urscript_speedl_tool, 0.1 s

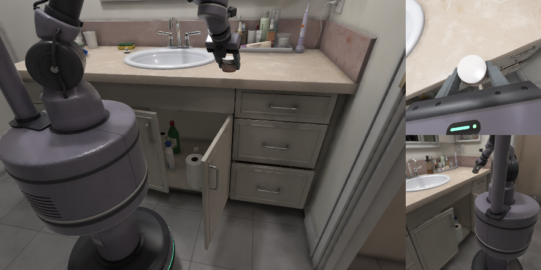R 95 237 852, 26 77 58, 92 -1 -40, 56. Camera 1043, -2 55 84, 100 3 0

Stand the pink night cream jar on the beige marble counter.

speedl(in_tool([0.185, 0.018, 0.142, -0.03, 0.00, 0.08]), a=5)
rq_move(146)
